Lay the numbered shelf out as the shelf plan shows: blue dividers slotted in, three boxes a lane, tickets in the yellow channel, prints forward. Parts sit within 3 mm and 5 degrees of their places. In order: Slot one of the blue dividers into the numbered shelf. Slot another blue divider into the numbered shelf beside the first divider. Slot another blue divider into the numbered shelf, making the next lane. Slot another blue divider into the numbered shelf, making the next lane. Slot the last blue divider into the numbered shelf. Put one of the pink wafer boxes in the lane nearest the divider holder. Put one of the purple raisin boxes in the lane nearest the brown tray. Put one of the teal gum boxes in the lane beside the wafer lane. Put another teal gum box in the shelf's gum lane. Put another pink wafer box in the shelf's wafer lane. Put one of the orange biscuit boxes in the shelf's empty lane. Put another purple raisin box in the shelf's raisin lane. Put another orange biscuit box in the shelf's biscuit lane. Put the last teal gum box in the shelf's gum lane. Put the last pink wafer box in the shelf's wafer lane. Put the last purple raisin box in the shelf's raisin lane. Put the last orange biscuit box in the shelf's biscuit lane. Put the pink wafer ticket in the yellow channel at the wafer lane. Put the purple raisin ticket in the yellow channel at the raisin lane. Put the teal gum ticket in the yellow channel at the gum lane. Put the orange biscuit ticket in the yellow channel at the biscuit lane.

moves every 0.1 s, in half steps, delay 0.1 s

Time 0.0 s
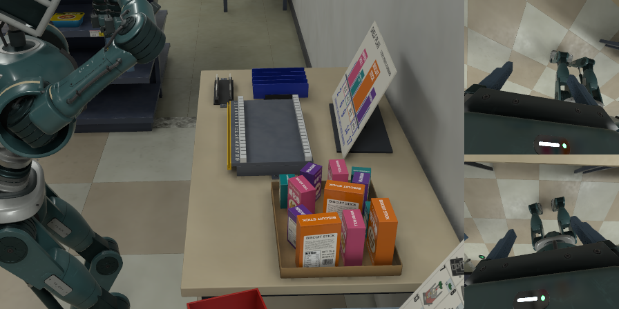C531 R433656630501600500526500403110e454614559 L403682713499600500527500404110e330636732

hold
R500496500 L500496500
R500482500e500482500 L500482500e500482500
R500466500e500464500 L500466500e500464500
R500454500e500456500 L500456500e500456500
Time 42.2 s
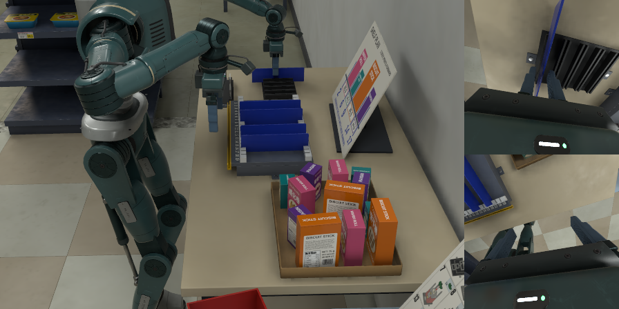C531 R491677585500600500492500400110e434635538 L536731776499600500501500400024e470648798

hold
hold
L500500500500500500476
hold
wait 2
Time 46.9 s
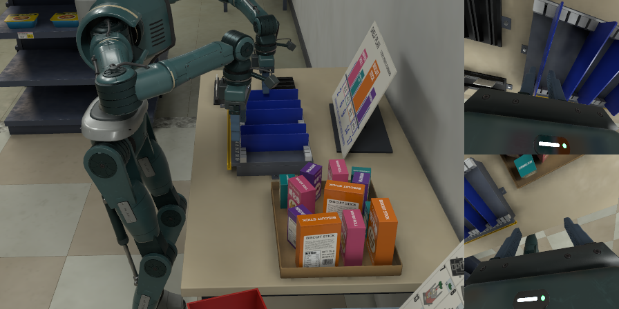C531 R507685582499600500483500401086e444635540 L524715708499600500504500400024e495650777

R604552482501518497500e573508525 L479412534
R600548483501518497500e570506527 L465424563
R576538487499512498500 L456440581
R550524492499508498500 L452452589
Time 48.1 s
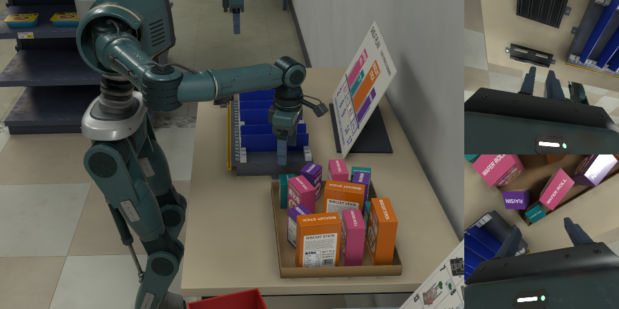C531 R534698578500600500468500405086e465638548 L502680749499600500505500400024e453636805

hold
hold
hold
B500496504
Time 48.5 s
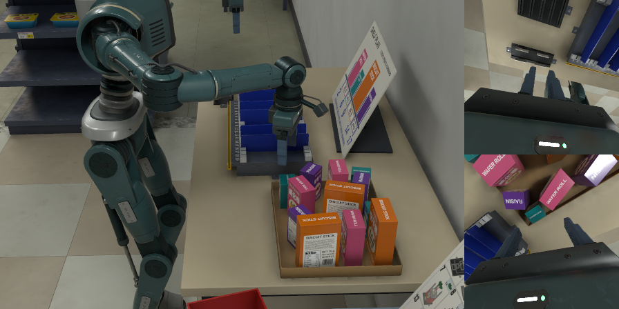C531 R534698578500600500468500405086e465638548 L502680750499600500505500400024e452636805

B501491511
B502484519
B502479526
B503474532
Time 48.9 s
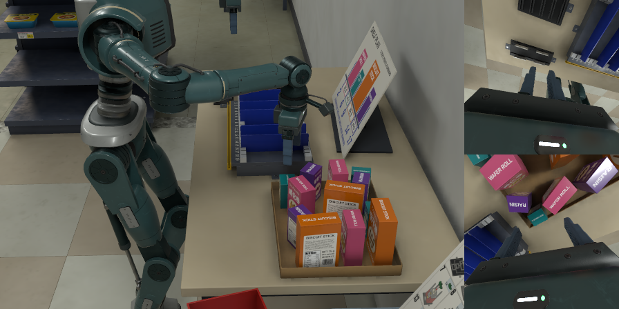C531 R538698578500600500472500404086e469638546 L499680748499600500509500400024e448636802

B504470537
B504467541
B504466542
B504466542
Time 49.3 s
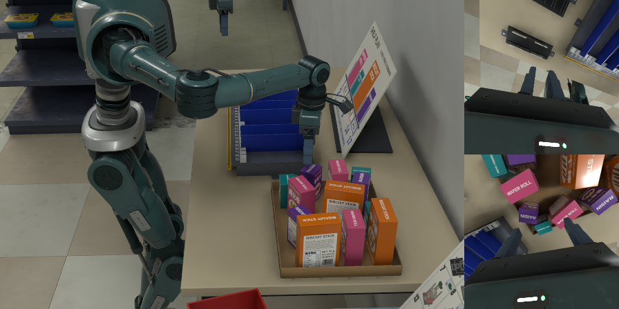C531 R549698579500600500484500401086e484638540 L491680744499600500520500402024e435636792

B504468540
B504470538
B504473534
B503477528
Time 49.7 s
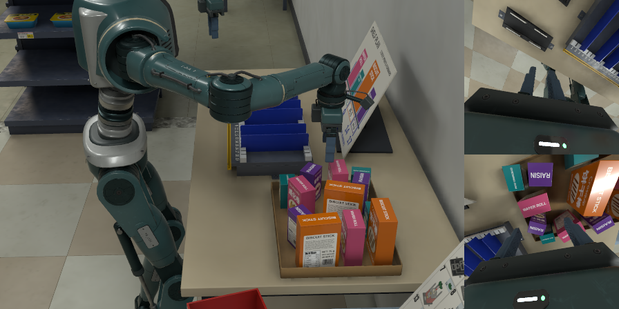C531 R561698581500600500496500400086e501638534 L483680738499600500532500405024e421636779

B502482522
B501489514
B500495506
hold
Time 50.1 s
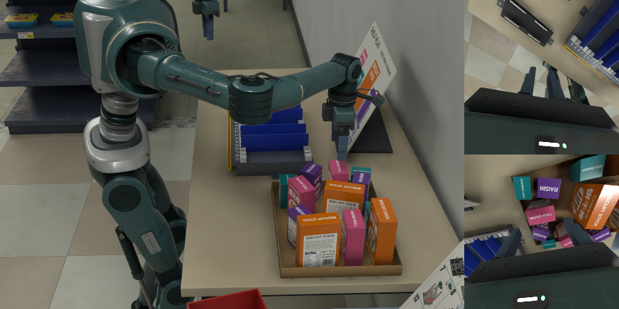C531 R567698583500600500501500400086e511638532 L479680734499600500538500407024e414636770

hold
hold
hold
R504520499
R507540500
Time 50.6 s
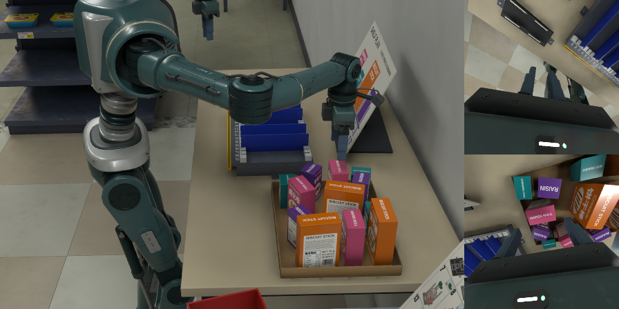C531 R566698583500600500501500400086e511638532 L479680735499600500537500407024e414636770

R506556501
R503562501
R500554500
R500540500
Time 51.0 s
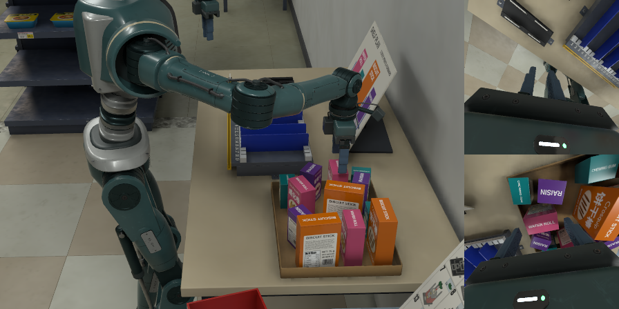C531 R568709583500600500501500400086e513642534 L479680735499600500538500407024e414636770

R500522500
hold
hold
hold
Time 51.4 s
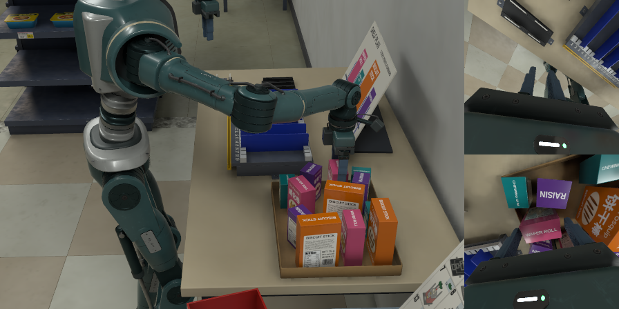C531 R567715583500600500502500400086e513644534 L479680735499600500537500407024e414636770

R500498500500500500479
hold
hold
hold
hold
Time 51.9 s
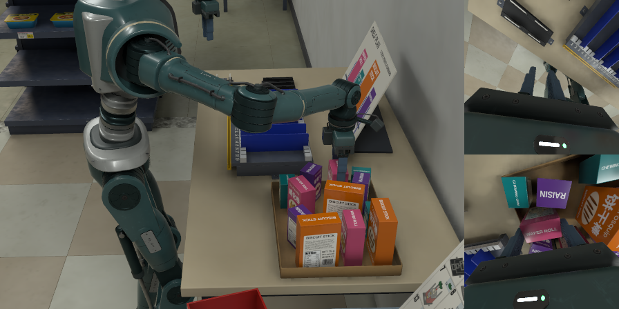C531 R567715583500600500502500400070e513644534 L479680735499600500538500407024e414636770

hold
R500490500
R500470500
R500440500
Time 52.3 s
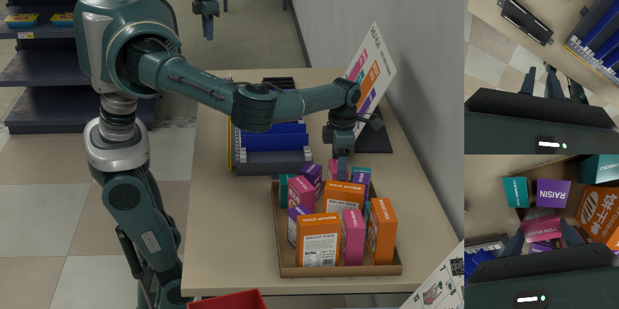C531 R567713583500600500502500400069e513644534 L479680735499600500538500407024e414636770

R500408500
R499390503
R496382508
R484404533e508460512
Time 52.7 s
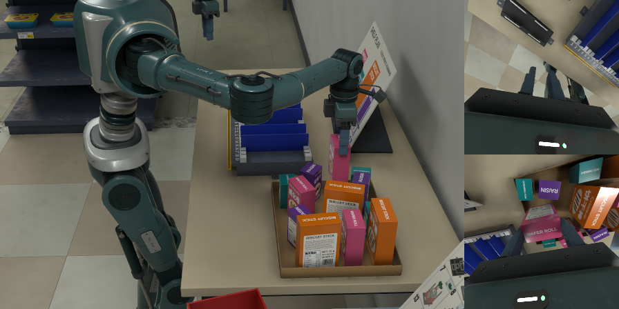C531 R567693583500600500501500400069e512638533 L479680735499600500538500407024e414636770

R468444573e522474529
R454480599498500501500e530490540
R449500610e535494551
R449506610
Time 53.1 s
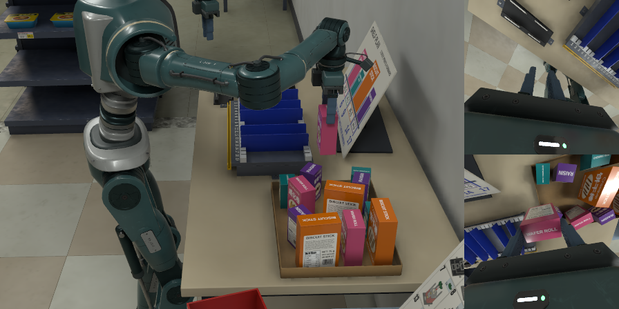C531 R560682600500600499501499400069e516633538 L479680735499600500538500407024e414636770

R448506611
R448508611
R449508610
R449508613
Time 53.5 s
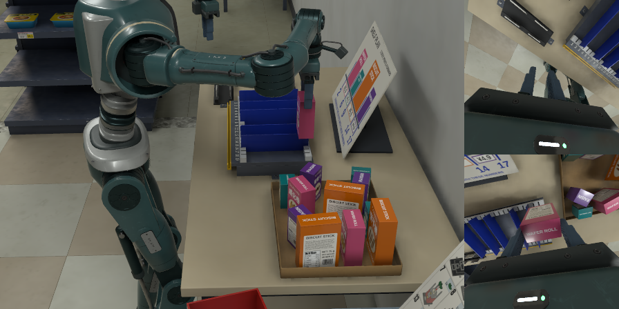C531 R548684625500600499501499400069e524632552 L479680735499600500538500407024e414636770

R449508613
R449506610500500500500
R449506610e512496603
R449508610e505494606
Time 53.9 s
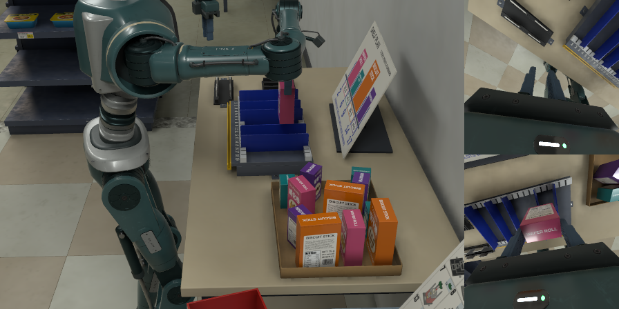C531 R537685649500600499501499400069e529633573 L479680735499600500538500407024e414636770

R449508610
R449508610
R449506610
R449506610
